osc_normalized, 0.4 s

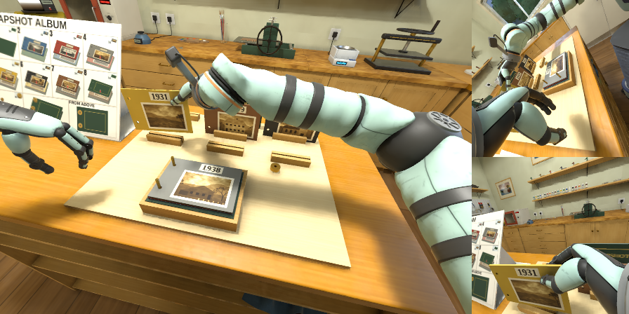R 687 46 141, 32 76 -57, 93 -38 2, 0, tips 12 33 104, 19 43 106, 4 43 104. L 526 224 101, 0 0 -100, -26 97 0, 36, tips 13 -15 104, 20 -63 105, 6 -64 105. Base. Head -10 23. Camera 254 -15 336, 73 -16 -66, -17 -98 6

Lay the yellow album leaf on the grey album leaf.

[-0.046, 0.004, 0.050, 0.053, 0.127, -0.014, 1.00, 0.000, 0.000, 0.000, 0.000, 0.000, 0.000, 0.000, 0.000, 0.000, 0.000, 0.000, 0.000, 0.000, 0.000, 0.000, 0.12, 0.000, 0.000, 0.000, 0.000, 0.000, 0.000, 0.000, 0.000, 0.000, 0.000, 0.000, 0.000, 0.000, 0.000]
